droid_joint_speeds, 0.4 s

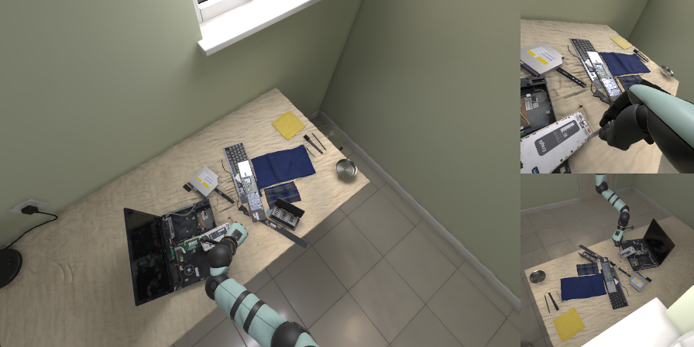R joints -23 2 74 57 -56 43, 394 8 864, 9 20 -98, 35 -92 -16, 0, tips 15 38 124, 21 54 125, 5 51 124, -12 43 55, -28 40 51. Torso joints 596. Base. Camera 246 -34 1777, 30 -22 -93, -59 -81 0

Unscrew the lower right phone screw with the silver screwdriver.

[0.00, 0.00, -0.02, -0.02, 0.01, 0.03, 1.00, 0.000, 0.000, 0.000, 0.000, 0.000, 0.000, 0.000, 0.000, 0.000, 0.000, 0.000, 0.000, 0.000, 0.000, 0.000, 0.000, 0.000, 0.000, 0.000]
